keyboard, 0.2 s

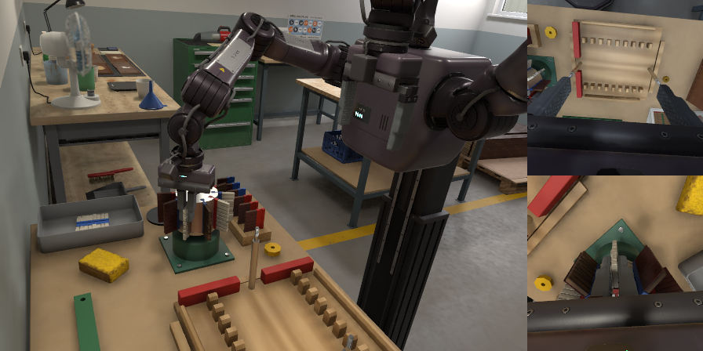R -129 465 749, 0 100 0, -99 0 14, 7. L 183 186 599, 0 100 0, 46 0 -89, 110. Base. Camera 609, 4 43 90, 100 -9 0

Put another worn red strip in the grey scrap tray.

R> r26 x7
